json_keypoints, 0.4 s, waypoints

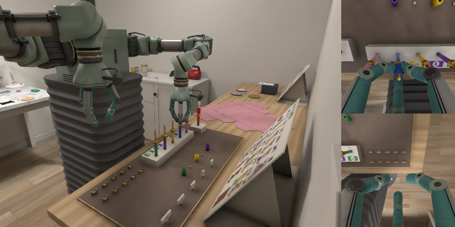R 387 -294 1058, 1 0 -100, -50 -87 0, 35, tips 0 -26 146, 22 13 146, -23 13 146. L 413 100 924, 0 -2 -100, 51 -86 2, 11, tips 0 15 147, 12 -7 146, -11 -6 147. Base. Camera 846 -640 1274, -51 78 -35, 84 54 0
{"right": {"points": [386.3, -294.2, 1178.5, 401.0, -270.4, 1058.5, 373.4, -318.4, 1058.4], "thumb": [0.0, -25.6, 146.2], "index": [22.0, 12.8, 146.4], "middle": [-22.5, 12.8, 146.5]}, "left": {"points": [413.2, 102.1, 1044.0, 421.2, 86.3, 924.3, 405.4, 113.1, 923.8], "thumb": [0.0, 14.7, 147.0], "index": [11.9, -7.0, 146.0], "middle": [-10.7, -5.8, 146.9]}, "base": [0.0, 0.0, 0.000]}

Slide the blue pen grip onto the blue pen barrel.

{"right": {"points": [386.4, -294.0, 1178.5, 401.0, -270.4, 1058.5, 373.6, -318.0, 1058.4], "thumb": [0.0, -25.2, 146.2], "index": [21.8, 12.6, 146.4], "middle": [-22.4, 12.4, 146.5]}, "left": {"points": [413.3, 102.2, 1043.4, 424.6, 80.9, 923.9, 402.3, 118.8, 923.1], "thumb": [0.0, 23.8, 147.1], "index": [20.1, -11.6, 146.5], "middle": [-19.4, -10.9, 146.8]}}
